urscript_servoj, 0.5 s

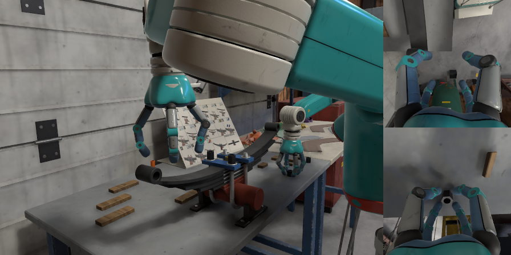R joints 52 75 -71 126 -108 74 29, 339 -316 17, 0 0 -100, -81 -58 0, 34, tips 0 -24 123, 24 0 123, 0 24 123, -24 0 123. L joints 70 89 -49 118 -74 99 -93, 375 367 258, -1 -1 -100, -78 -63 1, 77, tips 0 45 123, 45 0 123, 0 -45 123, -45 0 123. Torso joints 431. Base. Camera 77 765 381, 53 -83 -17, -84 -54 -3
servoj([0.9049, 1.3146, -1.2407, 2.2032, -1.8795, 1.2834, 0.4994]) # right
rq_move(187) # right
set_thumb([0.000, -0.024, 0.123]) # right
set_index([0.024, 0.000, 0.123]) # right
set_middle([0.000, 0.024, 0.123]) # right
set_ring([-0.024, 0.000, 0.123]) # right
servoj([1.2230, 1.5492, -0.8567, 2.0577, -1.2857, 1.7197, -1.6226]) # left
rq_move(100) # left
set_thumb([0.000, 0.045, 0.123]) # left
set_index([0.045, 0.000, 0.123]) # left
set_middle([0.000, -0.045, 0.123]) # left
set_ring([-0.045, 0.000, 0.123]) # left
set_torso([0.431])
set_base([0.000, 0.000, 0.0000])

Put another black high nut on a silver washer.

servoj([0.9054, 1.3153, -1.2401, 2.2043, -1.8792, 1.2839, 0.5005]) # right
rq_move(218) # right
set_thumb([0.000, -0.014, 0.123]) # right
set_index([0.016, 0.000, 0.123]) # right
set_middle([0.000, 0.016, 0.123]) # right
set_ring([-0.015, 0.000, 0.124]) # right
set_base([0.000, 0.000, -0.0002])
